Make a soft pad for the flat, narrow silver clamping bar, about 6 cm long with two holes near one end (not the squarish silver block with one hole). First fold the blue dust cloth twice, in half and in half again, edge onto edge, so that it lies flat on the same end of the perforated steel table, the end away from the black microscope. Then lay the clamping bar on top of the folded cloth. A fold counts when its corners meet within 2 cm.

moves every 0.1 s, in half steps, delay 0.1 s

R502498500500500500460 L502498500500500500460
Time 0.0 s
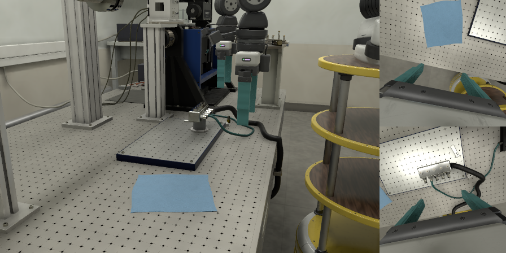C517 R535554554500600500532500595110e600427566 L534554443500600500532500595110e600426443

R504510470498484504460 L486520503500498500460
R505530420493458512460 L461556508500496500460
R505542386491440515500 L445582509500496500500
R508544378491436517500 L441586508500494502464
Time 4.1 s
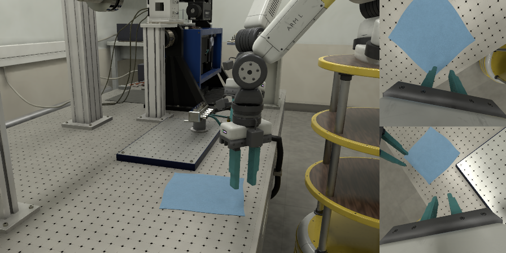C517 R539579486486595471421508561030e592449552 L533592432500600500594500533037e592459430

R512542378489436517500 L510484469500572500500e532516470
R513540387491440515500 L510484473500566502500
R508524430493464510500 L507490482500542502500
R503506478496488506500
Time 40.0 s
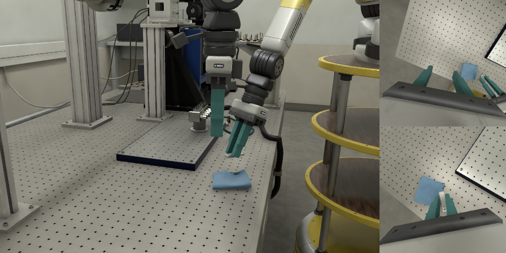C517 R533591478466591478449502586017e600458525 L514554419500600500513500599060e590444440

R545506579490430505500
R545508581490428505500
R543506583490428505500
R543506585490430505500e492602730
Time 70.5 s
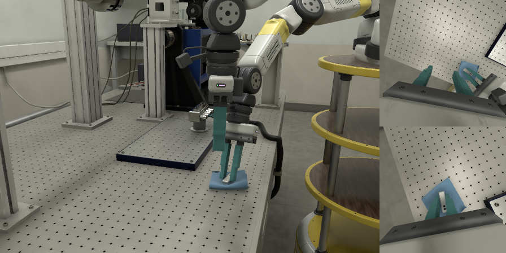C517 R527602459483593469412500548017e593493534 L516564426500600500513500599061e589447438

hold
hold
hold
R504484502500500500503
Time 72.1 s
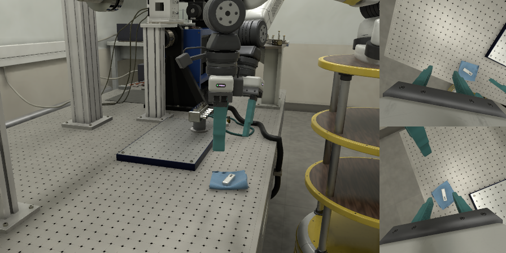C517 R530571464482593469412500548058e591462543 L516564426500600500513500599061e589447438

hold
hold
hold
hold
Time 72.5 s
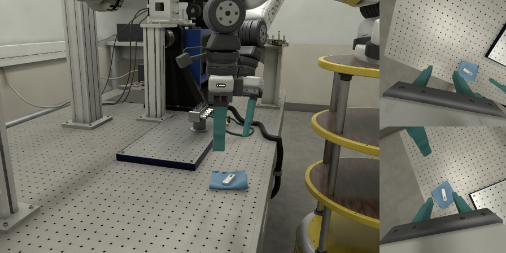C517 R530571464483593469412500548058e590462543 L516564426500600500513500599061e589447438

hold
hold
hold
hold
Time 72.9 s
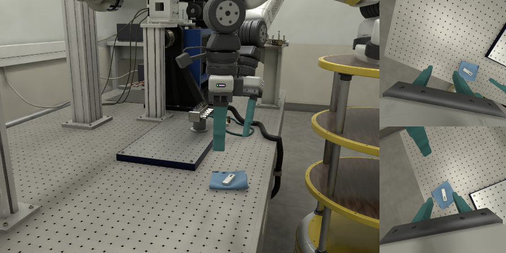C517 R530571464483593469412500548058e590462543 L516564426500600500513500599061e589447438

done
